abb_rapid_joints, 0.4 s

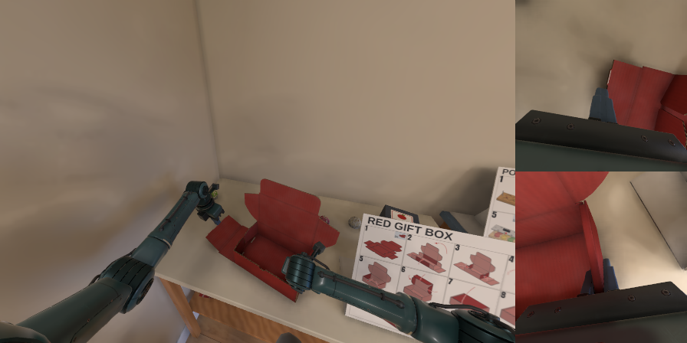R joints 44 24 -80 101 19 -92 98, 439 -92 804, 44 -19 -88, -40 -92 0, 9. L joints 41 17 -17 60 31 -84 -17, 601 263 825, 21 -14 -97, -40 -92 5, 0. Torso joints 444. Base. Camera 116 14 1395, 84 13 -52, 15 -99 0
T_ROB_R: MoveAbsJ [43.9,24.1,-80.4,101.3,18.8,-91.6,98.1], vmax, fine, tool0;
T_ROB_R: g_MoveTo 9.4;
T_ROB_L: MoveAbsJ [40.7,16.9,-16.8,60.2,30.8,-84.3,-17.3], vmax, fine, tool0;
T_ROB_L: g_MoveTo 0.0;
Set_torso [444.2];
Set_base [0.0,0.0,0.0];

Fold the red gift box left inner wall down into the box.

T_ROB_R: MoveAbsJ [43.1,23.8,-81.9,99.6,16.6,-90.5,98.9], vmax, fine, tool0;
T_ROB_R: g_MoveTo 7.1;
T_ROB_L: MoveAbsJ [43.6,17.0,-13.7,58.5,36.3,-89.6,-18.6], vmax, fine, tool0;
T_ROB_L: g_MoveTo 0.8;
Set_torso [443.1];
Set_base [0.0,-0.1,0.0];
